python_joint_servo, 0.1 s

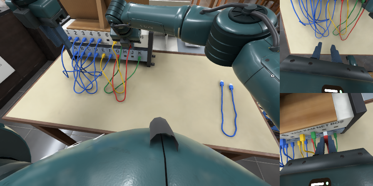R joints 97 -15 -101 51 -111 71 -108, 615 128 160, 60 0 -80, 0 -100 1, 13. L joints 134 65 -114 112 -73 90 -146, 421 300 262, 18 -4 -98, -18 -98 0, 30. Torso joints 341. Base. Head 8 52. Camera 103 10 462, 61 9 -79, 14 -99 0
right.servo_j([1.700, -0.257, -1.768, 0.886, -1.938, 1.231, -1.886])
right.gripper.move(0.013)
left.servo_j([2.338, 1.138, -1.988, 1.956, -1.281, 1.570, -2.549])
left.gripper.move(0.030)
torso.move(0.341)
base.move(0.000, 0.000, 0.000)
head.move(0.140, 0.908)

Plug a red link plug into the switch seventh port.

right.servo_j([1.687, -0.287, -1.765, 0.803, -1.930, 1.212, -1.939])
right.gripper.move(0.000)
left.servo_j([2.338, 1.137, -1.988, 1.956, -1.281, 1.570, -2.549])
